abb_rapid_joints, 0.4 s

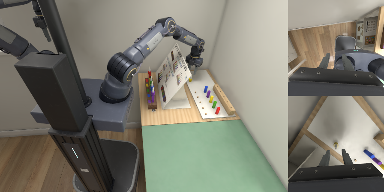R joints 27 63 -39 49 22 60 -20, 500 -594 97, 0 0 -100, -52 -85 0, 38. L joints -17 -21 1 121 -18 87 20, 236 235 422, 0 0 -100, 0 -100 0, 40. Torso joints 590. Base. Camera -591 -410 806, 73 12 -67, 15 -99 -2
T_ROB_R: MoveAbsJ [26.7,63.4,-39.1,49.1,22.5,60.3,-19.7], vmax, fine, tool0;
T_ROB_R: g_MoveTo 37.9;
T_ROB_L: MoveAbsJ [-16.6,-21.4,1.2,121.3,-18.4,86.7,19.9], vmax, fine, tool0;
T_ROB_L: g_MoveTo 40.5;
Set_torso [589.7];
Set_base [0.0,0.0,0.0];

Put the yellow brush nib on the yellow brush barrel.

T_ROB_R: MoveAbsJ [29.0,67.3,-37.6,46.7,23.2,58.1,-19.8], vmax, fine, tool0;
